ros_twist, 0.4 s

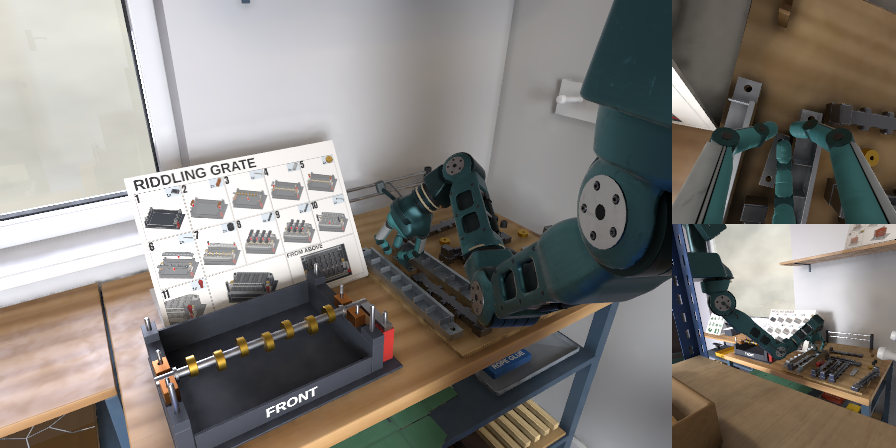R 635 39 38, 41 10 -91, 9 -99 -7, 17, tips 0 -18 152, 15 9 152, -14 8 152. Base. Camera -205 324 562, 87 -15 -46, -18 -98 -1

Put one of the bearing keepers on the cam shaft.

twist: {linear: {x: 0.010, y: 0.003, z: 0.000}, angular: {x: 0.00, y: 0.00, z: 0.00}}
gripper: {position: 0.023}
thumb: {thumb_x: 0.000, thumb_y: 0.000, thumb_z: 0.000}
index: {index_x: 0.000, index_y: 0.000, index_z: 0.000}
middle: {middle_x: -0.005, middle_y: 0.002, middle_z: 0.002}
cmd_vel: {linear: {x: 0.000, y: 0.000}, angular: {z: 0.000}}
